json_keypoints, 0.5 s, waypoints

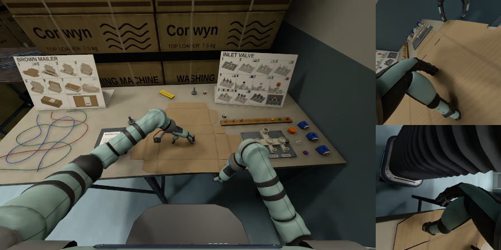R 303 -148 895, 47 1 -88, -65 68 -34, 50, tips 13 8 104, 18 70 105, 3 70 105. L 453 26 893, 1 -3 -100, -2 100 -3, 81, tips 13 11 103, 18 -89 104, 4 -90 105. Base. Head 0 49. Camera 83 0 1481, 64 0 -77, 0 -100 0
{"right": {"points": [246.6, -149.0, 1001.1, 325.8, -171.6, 907.1, 280.5, -124.2, 883.4], "thumb": [12.7, 8.1, 104.5], "index": [17.8, 70.5, 105.1], "middle": [3.4, 70.4, 105.1]}, "left": {"points": [451.6, 29.5, 1012.6, 452.2, 75.8, 891.0, 453.8, -24.8, 894.3], "thumb": [12.9, 11.1, 102.9], "index": [17.8, -89.0, 104.3], "middle": [3.7, -89.7, 105.2]}, "base": [0.0, 0.0, 0.000], "head": [0.000, 0.852]}

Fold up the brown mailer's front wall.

{"right": {"points": [259.9, -148.3, 996.9, 339.1, -172.0, 903.2, 293.6, -124.5, 878.9], "thumb": [12.8, 8.0, 104.5], "middle": [3.4, 70.4, 104.8]}, "left": {"points": [452.3, 26.8, 1003.6, 451.7, 77.2, 883.6, 453.3, -23.4, 883.6], "thumb": [13.7, 10.4, 103.0], "middle": [4.4, -89.0, 106.7]}}
